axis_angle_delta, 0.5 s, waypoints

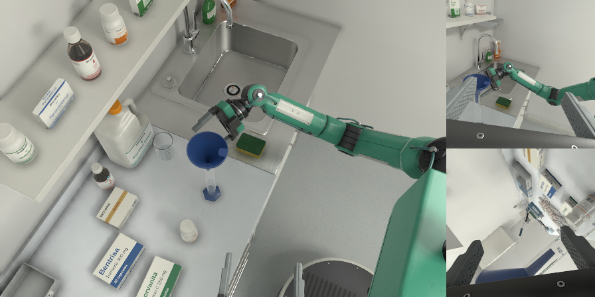R 697 -168 219, 39 89 -21, -52 2 -85, 100. L 385 185 557, 30 -94 -16, -96 -29 -4, 110. Camera 373 338 1241, 22 -43 -87, -90 -43 -2

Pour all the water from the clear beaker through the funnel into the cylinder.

right position: 4.2 -0.8 -3.2; rotation: -0.70 -0.71 -0.06 52.6
left position: 0.0 0.0 0.0
